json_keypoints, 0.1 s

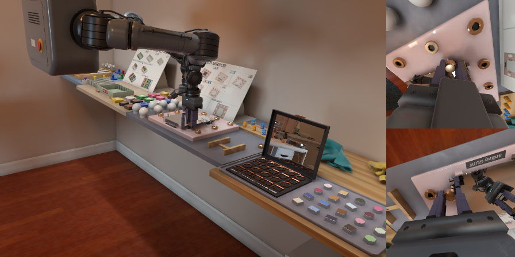R 489 -163 58, 0 0 -100, 8 100 0, 27. L 605 18 58, 0 0 -100, 83 -56 0, 27. Base. Camera -419 -1295 543, 59 73 -33, 79 -62 5
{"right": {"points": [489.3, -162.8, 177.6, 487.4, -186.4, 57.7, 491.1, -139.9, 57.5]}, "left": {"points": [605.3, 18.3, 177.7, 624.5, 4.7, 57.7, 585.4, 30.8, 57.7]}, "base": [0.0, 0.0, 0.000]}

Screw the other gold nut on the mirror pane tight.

{"right": {"points": [489.4, -162.9, 177.7, 486.1, -193.9, 57.8, 492.5, -132.6, 57.6]}, "left": {"points": [605.4, 18.1, 177.8, 630.6, 0.7, 57.7, 580.0, 36.5, 57.9]}}
